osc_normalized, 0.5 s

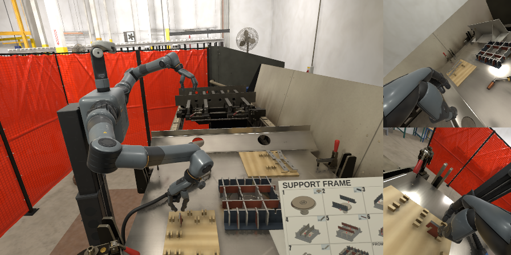R 352 -410 114, 1 0 -100, -98 20 -1, 3, tips 23 32 124, 25 60 124, 6 44 74, -13 40 66. L 514 241 485, 0 -1 -100, -92 39 0, 45, tips 17 -16 123, 26 -78 125, 6 -77 125, -15 -78 121. Base. Camera 315 -1128 714, 14 93 -34, 98 -17 -5

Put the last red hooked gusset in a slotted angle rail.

[0.002, 0.002, -0.188, 0.000, 0.001, -0.007, 0.92, 0.000, 0.000, 0.000, 0.000, 0.000, 0.000, 0.000, 0.000, 0.000, 0.000, 0.000, 0.000, 0.000, 0.000, 0.000, 0.000, 0.000, 0.000, 0.07, 0.000, 0.000, 0.000, 0.000, 0.000, 0.000, 0.000, 0.000, 0.000, 0.000, 0.000, 0.000, 0.000, 0.000, 0.000]
